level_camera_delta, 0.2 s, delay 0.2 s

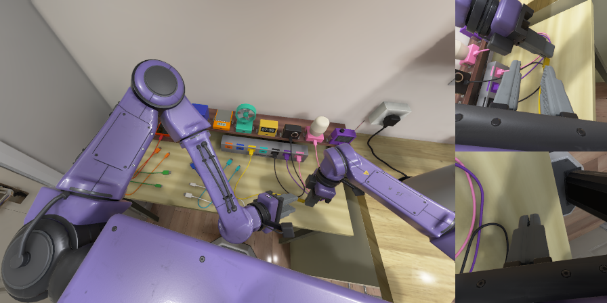R 291 609 179, -9 96 -28, -29 -29 -91, 1. L 190 520 150, 82 44 36, -9 73 -67, 28. Base. Head 16 57. Camera 679, 0 84 54, 100 0 0

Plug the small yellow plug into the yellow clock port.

R490464508464486509499 L500500500 B500500500
